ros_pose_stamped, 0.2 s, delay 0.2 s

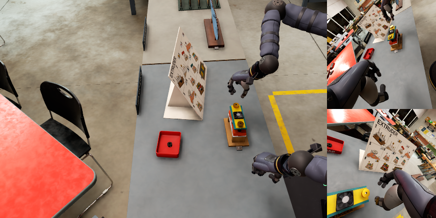R 490 -80 1002, 1 0 -100, 89 -46 1, 31, tips 14 24 124, 24 70 126, 7 69 125, -10 41 63, -22 40 56. L 361 324 1000, 0 0 -100, -76 65 0, 13, tips 17 -27 106, 17 -68 108, 7 -43 74, -10 -40 66, -21 -39 59. Base. Camera 488 973 1923, 23 -68 -70, -96 -25 -7
right_pose: {position: {x: 0.4901, y: -0.0796, z: 1.0021}, orientation: {x: 0.854, y: 0.520, z: 0.003, w: 0.001}}
right_gripper: {position: 0.0313}
right_thumb: {thumb_x: 0.0140, thumb_y: 0.0235, thumb_z: 0.1240}
right_index: {index_x: 0.0241, index_y: 0.0702, index_z: 0.1257}
right_middle: {middle_x: 0.0068, middle_y: 0.0695, middle_z: 0.1251}
right_ring: {ring_x: -0.0101, ring_y: 0.0407, ring_z: 0.0630}
right_little: {little_x: -0.0215, little_y: 0.0396, little_z: 0.0561}
left_pose: {position: {x: 0.3612, y: 0.3240, z: 0.9998}, orientation: {x: -0.417, y: 0.909, z: 0.000, w: 0.000}}
left_gripper: {position: 0.0133}
left_thumb: {thumb_x: 0.0175, thumb_y: -0.0271, thumb_z: 0.1059}
left_index: {index_x: 0.0171, index_y: -0.0675, index_z: 0.1078}
left_middle: {middle_x: 0.0066, middle_y: -0.0433, middle_z: 0.0744}
left_ring: {ring_x: -0.0099, ring_y: -0.0399, ring_z: 0.0660}
left_little: {little_x: -0.0213, little_y: -0.0387, little_z: 0.0593}
base: {forward: 0.0000, left: 0.0000, turn_left: 0.000}

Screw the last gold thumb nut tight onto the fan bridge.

right_pose: {position: {x: 0.4894, y: -0.1207, z: 1.0120}, orientation: {x: 0.769, y: 0.640, z: 0.001, w: 0.000}}
right_gripper: {position: 0.0316}
right_thumb: {thumb_x: 0.0148, thumb_y: 0.0238, thumb_z: 0.1240}
right_index: {index_x: 0.0237, index_y: 0.0707, index_z: 0.1258}
right_middle: {middle_x: 0.0067, middle_y: 0.0694, middle_z: 0.1251}
right_ring: {ring_x: -0.0101, ring_y: 0.0407, ring_z: 0.0649}
right_little: {little_x: -0.0216, little_y: 0.0397, little_z: 0.0580}
left_pose: {position: {x: 0.3611, y: 0.3243, z: 0.9998}, orientation: {x: -0.417, y: 0.909, z: 0.000, w: 0.000}}
left_thumb: {thumb_x: 0.0180, thumb_y: -0.0270, thumb_z: 0.1065}
left_index: {index_x: 0.0177, index_y: -0.0677, index_z: 0.1076}
left_middle: {middle_x: 0.0066, middle_y: -0.0433, middle_z: 0.0746}
left_ring: {ring_x: -0.0099, ring_y: -0.0400, ring_z: 0.0658}
left_little: {little_x: -0.0211, little_y: -0.0386, little_z: 0.0592}
base: {forward: -0.0001, left: 0.0000, turn_left: 0.000}
